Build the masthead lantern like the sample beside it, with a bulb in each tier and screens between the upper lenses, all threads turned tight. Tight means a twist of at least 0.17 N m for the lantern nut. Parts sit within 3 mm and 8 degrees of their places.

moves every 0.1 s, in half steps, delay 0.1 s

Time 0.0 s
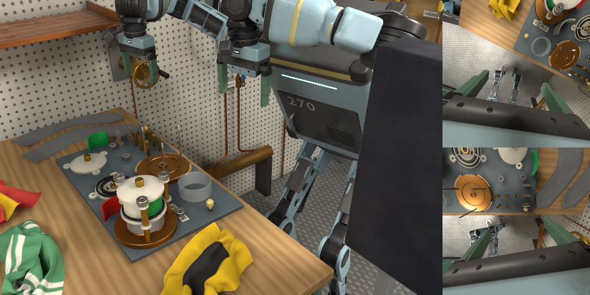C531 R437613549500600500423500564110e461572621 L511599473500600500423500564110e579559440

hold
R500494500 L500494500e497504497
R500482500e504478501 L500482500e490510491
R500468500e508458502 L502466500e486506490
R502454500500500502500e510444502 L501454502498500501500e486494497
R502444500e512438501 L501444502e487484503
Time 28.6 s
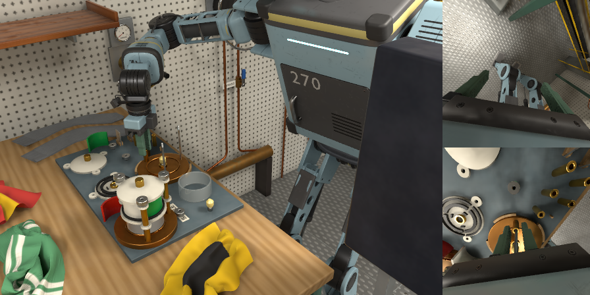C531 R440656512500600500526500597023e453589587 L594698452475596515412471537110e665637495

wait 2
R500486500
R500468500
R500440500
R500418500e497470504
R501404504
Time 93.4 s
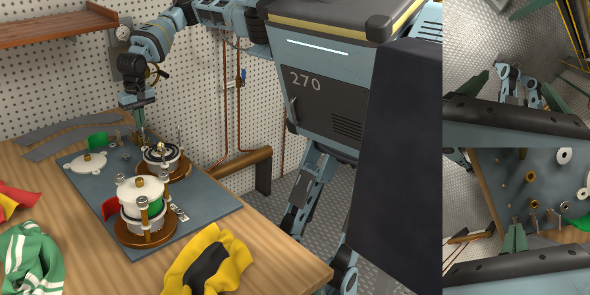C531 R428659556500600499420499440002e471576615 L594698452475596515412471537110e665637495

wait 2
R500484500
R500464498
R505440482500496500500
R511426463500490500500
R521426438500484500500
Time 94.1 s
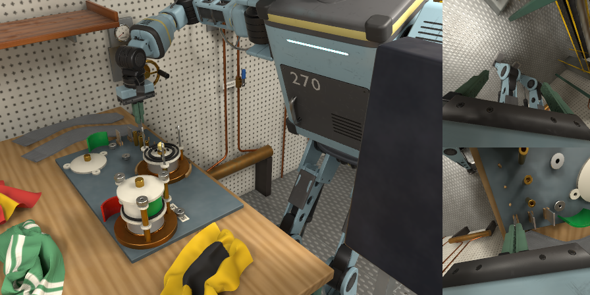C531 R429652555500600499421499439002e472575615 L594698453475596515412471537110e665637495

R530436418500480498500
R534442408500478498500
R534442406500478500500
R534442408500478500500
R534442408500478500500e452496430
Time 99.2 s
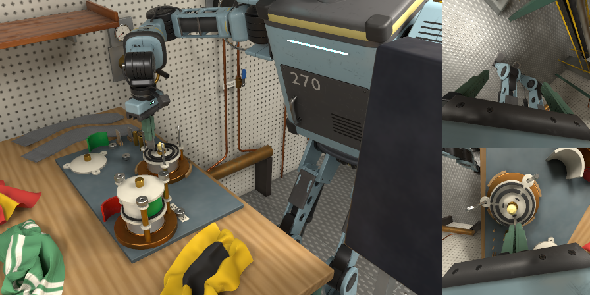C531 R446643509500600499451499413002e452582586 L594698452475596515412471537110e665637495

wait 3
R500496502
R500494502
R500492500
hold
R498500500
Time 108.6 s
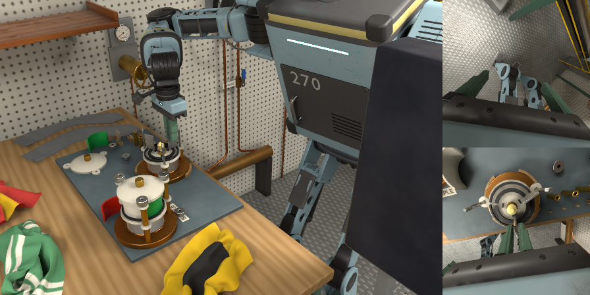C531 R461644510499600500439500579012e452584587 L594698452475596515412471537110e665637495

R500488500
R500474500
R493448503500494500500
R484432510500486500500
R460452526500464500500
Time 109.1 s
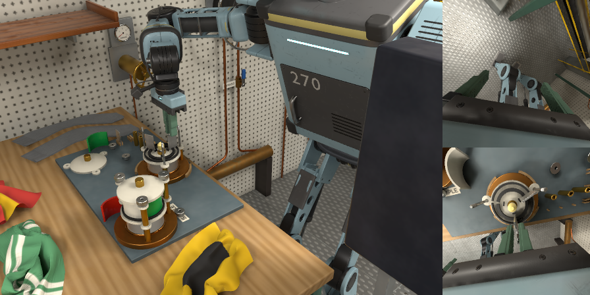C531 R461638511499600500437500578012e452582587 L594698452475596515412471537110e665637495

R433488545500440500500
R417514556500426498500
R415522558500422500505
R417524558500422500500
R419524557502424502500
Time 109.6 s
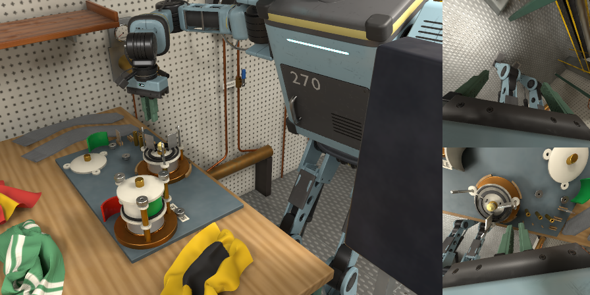C531 R444635522500600499407501535014e458579598 L594698453475596515412471537110e665637495

R417524556502424502500
R417524556500424500500
R417524556500422500500
R421524555500424502500
R439536544502442502500
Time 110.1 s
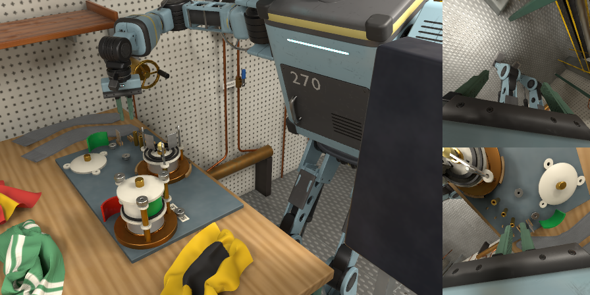C531 R422641537501600499406500467017e461578603 L594698453475596515412471537110e665637495

R462550527502462502500
R482548512500480500500
R495534503
R500516500
hold
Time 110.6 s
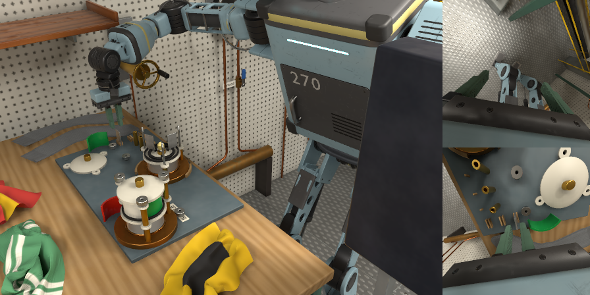C531 R412652544501600499421500439017e460580602 L594698452475596515412471537110e665637495

hold
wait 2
R500514500
R500528500
R500534500
R500528500
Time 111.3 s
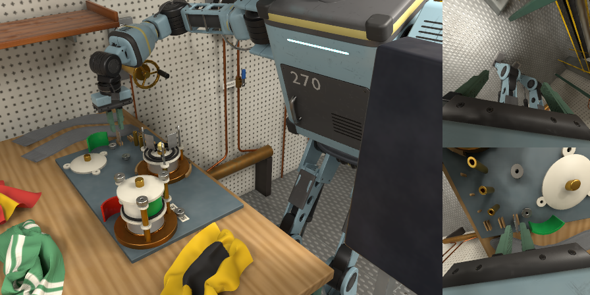C531 R413655544500600499421500439017e460581602 L594698452475596515412471537110e665637495

R502516500
hold
R500500500
R500500500500500502483
hold
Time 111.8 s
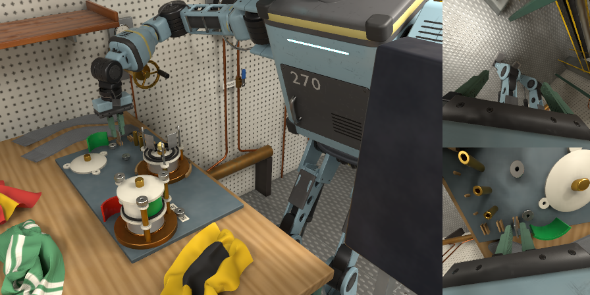C531 R412659544500600499421500439017e460582601 L594698452475596515412471537110e665637495

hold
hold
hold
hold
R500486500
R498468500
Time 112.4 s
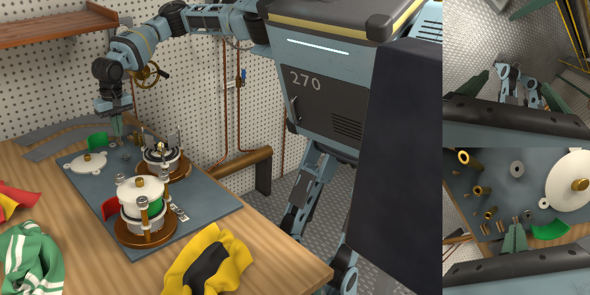C531 R413659544500600499421499439002e460582601 L594698452475596515412471537110e665637495

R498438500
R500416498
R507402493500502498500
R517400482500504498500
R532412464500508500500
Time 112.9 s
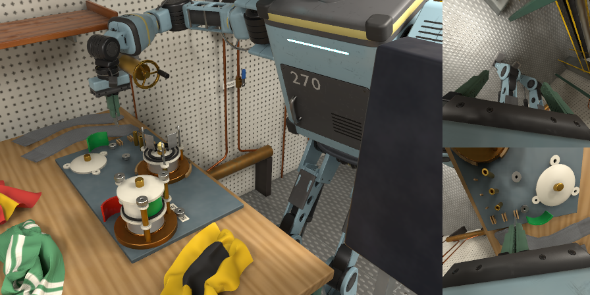C531 R414639543500600499420499440003e461579604 L594698453475596515412471537110e665637495

R548432446500512500500
R561458432500516498500
R568476423500518498500
R571486419500518500500e476506460
R573490420500518500500e474504456
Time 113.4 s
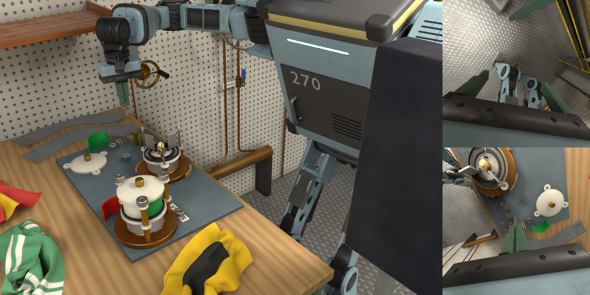C531 R428625527500600500413499451002e458578599 L594698453475596515412471537110e665637495

R573492420500518498500e472506445
R572492422500518498500e471508435
R570496421500518498500
R570506425498516500500
R560528436498514500500
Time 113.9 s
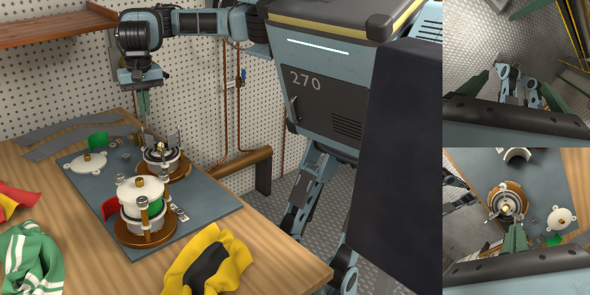C531 R447623505500600500406500466002e451580583 L594698452475596515412471537110e665637495

R548548448500512500500
R531564466500508498500
R517566480
R507554493
R502536498
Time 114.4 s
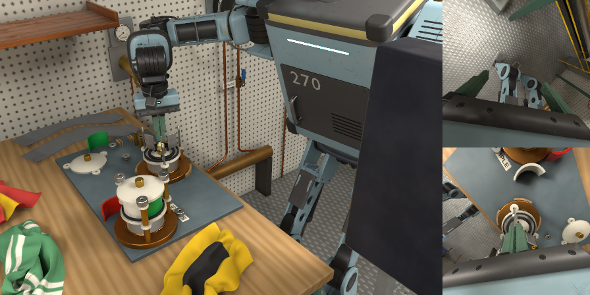C531 R457637495501600500404501473002e448587572 L594698452475596515412471537110e665637495

R500518500
hold
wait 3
R500500500500502500500
R498504500
R498508500
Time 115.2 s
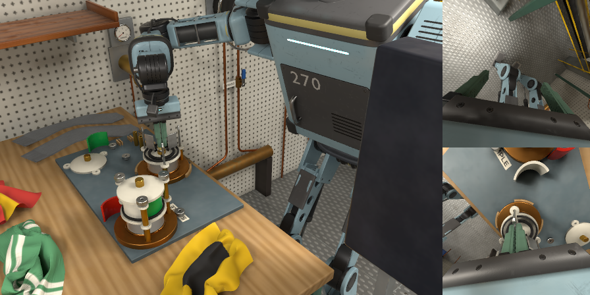C531 R457641495500600500404500473002e448589572 L594698452475596515412471537110e665637495

R500510500e500496500
R500510500
R498508500500500502500
R500508500
R500506500
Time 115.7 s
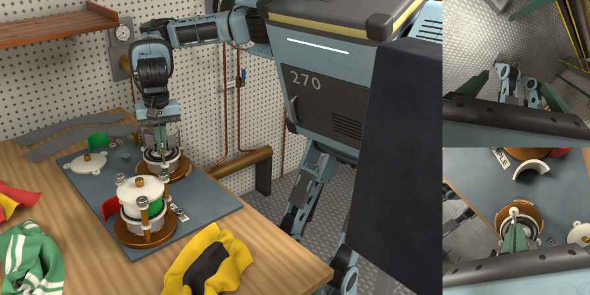C531 R456643495500600500404500474002e448589572 L594698452475596515412471537110e665637495

R500504500
hold
hold
R500502500500500500510
hold
hold
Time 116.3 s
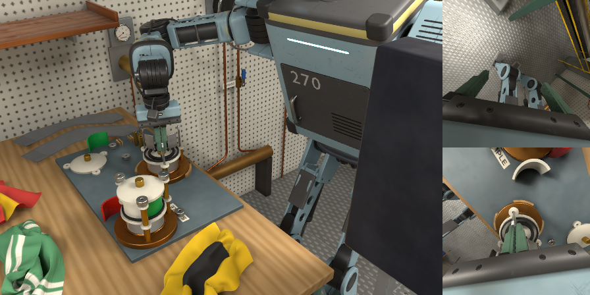C531 R456644495500600500404499474007e448589572 L594698453475596515412471537110e665637495

hold
R500492500
R500480500
R500458500
R498434498500504500500
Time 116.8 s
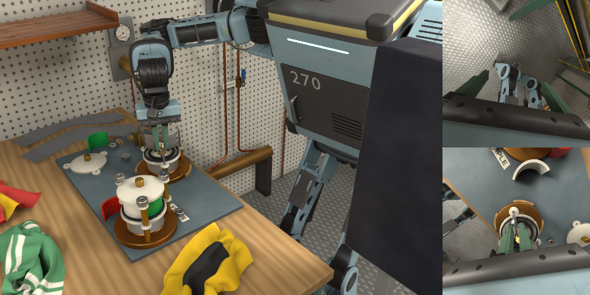C531 R456642495500600500404500474012e448589572 L594698452475596515412471537110e665637495

R487436482504522501500
R470466457512552500500
R456502439518576499500e489502407
R454530430521586497500e497510400
R452542430519588497508e504518402
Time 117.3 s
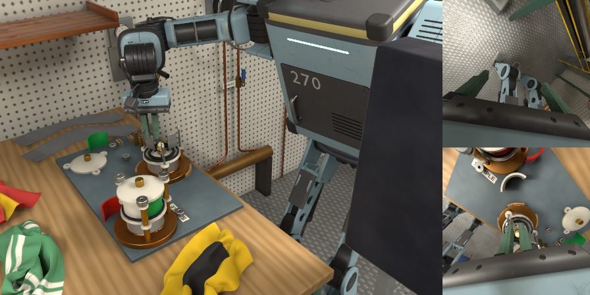C531 R451632487501600507400501507012e446586560 L594698453475596515412471537110e665637495

R454546430517588494500e510520404
R458548431516586490500e516520407
R462544432514582490500
R463540436510576489500
R466538442508566489500
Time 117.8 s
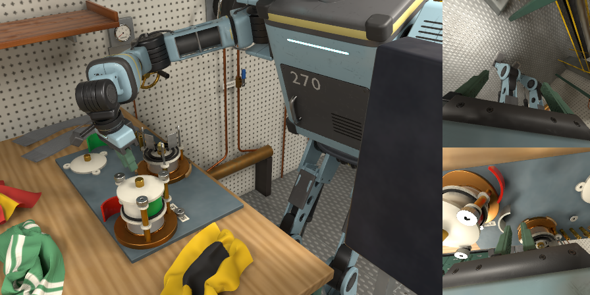C531 R439643469520597516436501577020e449590534 L594698452475596515412471537110e665637495

R471534449505558491500
R481528465503538494500
R488524482500520498500
hold
hold
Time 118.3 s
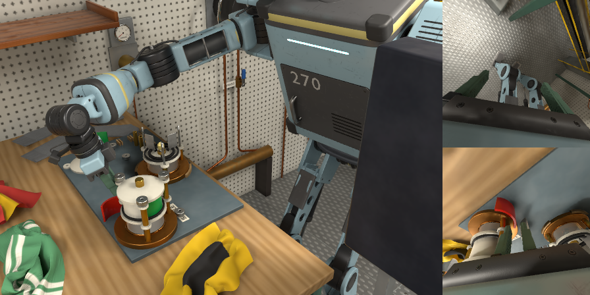C531 R433651457533594509475500597020e456593517 L594698452475596515412471537110e665637495

hold
hold
hold
R498516500498500500500
R496530497
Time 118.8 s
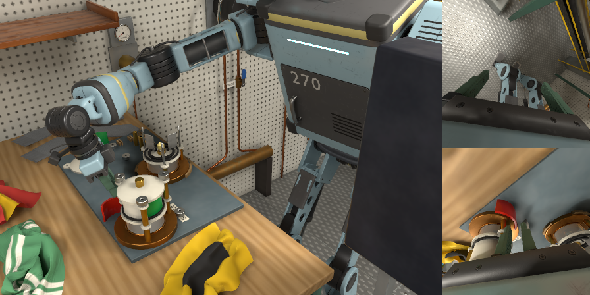C531 R432651457533594508475500597020e456593517 L594698452475596515412471537110e665637495

R498534498
R500526498
R500518500
hold
R500500500
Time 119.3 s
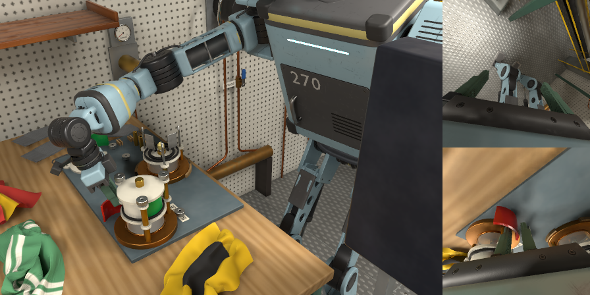C531 R432658457533594507475501597020e458596515 L594698452475596515412471537110e665637495

R500498500500500500480
hold
R500500500
hold
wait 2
R500486502
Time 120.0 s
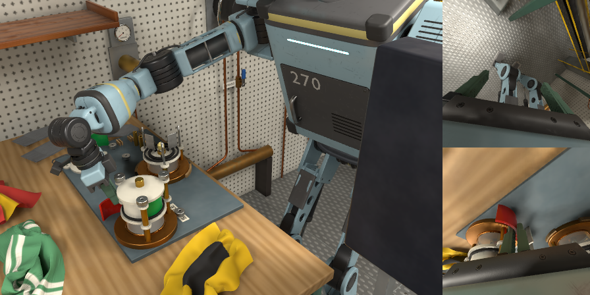C531 R432658457533594507475501597006e458596515 L594698452475596515412471537110e665637495

R501466504
R506438513500504500500
R512422528500510500500e462472567
R519424549500514498500
R528436569500518498500
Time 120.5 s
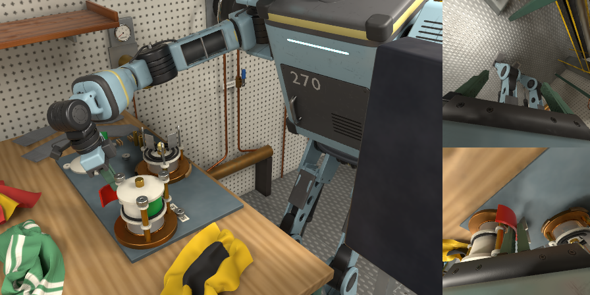C531 R433647460533594506478501598006e453593524 L594698452475596515412471537110e665637495

R534450582500522498500
R537456590500524498500
R539458593500526498500
R539458593500526498500e499482619
R537458592500526498500e507476618
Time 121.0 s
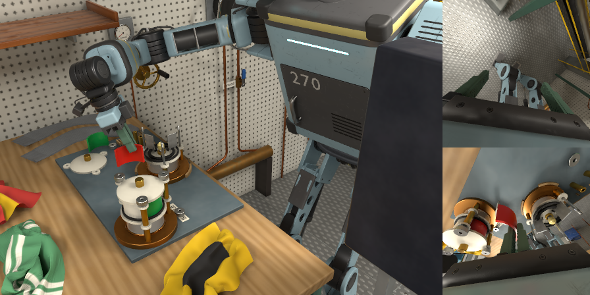C531 R442633482533594499498501600006e447590555 L594698452475596515412471537110e665637495

R537460594500526498500e514474611
R539466595500526498500
R539474593500524498500
R532504582500522498500
R525538566500518498500
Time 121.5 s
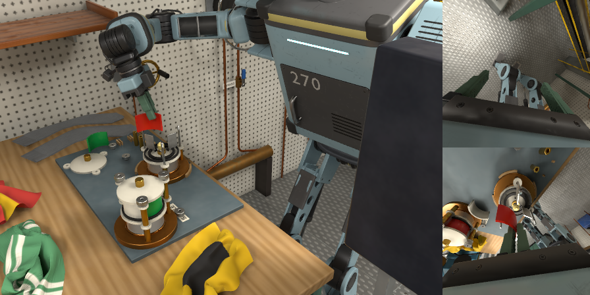C531 R452624504532594492519501598006e452584585 L594698452475596515412471537110e665637495

R516562541500512498500
R507570519
R501560504
R500542500
R500522500
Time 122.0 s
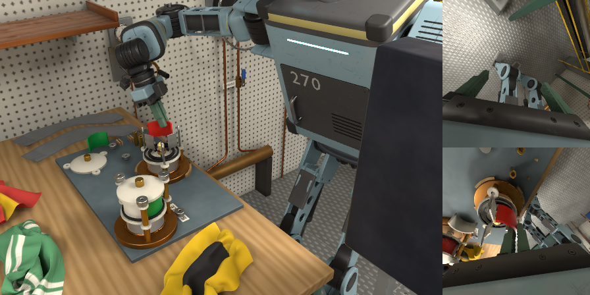C531 R457638516533594489530501595006e457583597 L594698452475596515412471537110e665637495

hold
hold
hold
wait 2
R498500498500498500500
R498500498500496500500
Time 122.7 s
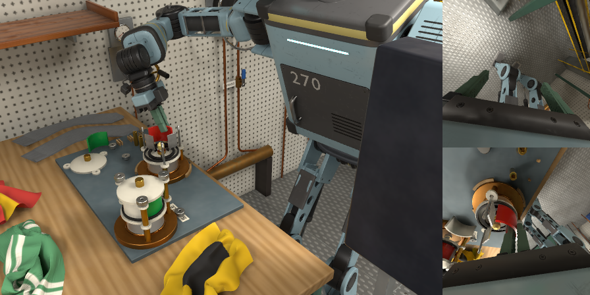C531 R457640516532594489530501595006e457584597 L594698452475596515412471537110e665637495

R498502498500494500500
R496502497500494500500
R496502497502492500500
R496502497502490500500
R497502495500490500500
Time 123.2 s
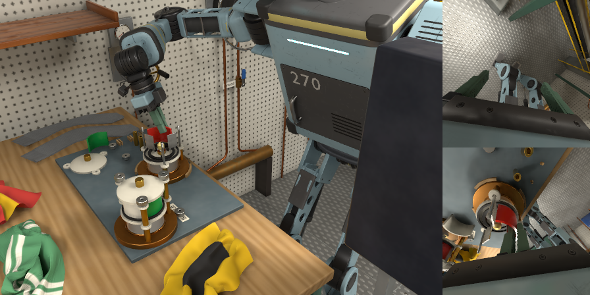C531 R456641515533594491524500597006e456585595 L594698453475596515412471537110e665637495

R497504495500490500500
R496504497500490500500
R498506498500492500500
R500508498
R500512498
